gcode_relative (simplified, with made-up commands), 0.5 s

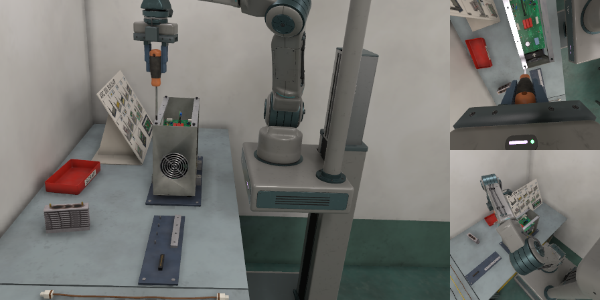R 451 106 413, 0 0 -100, -98 19 0, 31. Base. Camera 320 1250 639, -6 -92 -38, -100 4 6

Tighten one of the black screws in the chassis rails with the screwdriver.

G91 G1 X1.5 Y0.8 Z-0.8 A-0.1 B-0.4 C49.6 S22.0
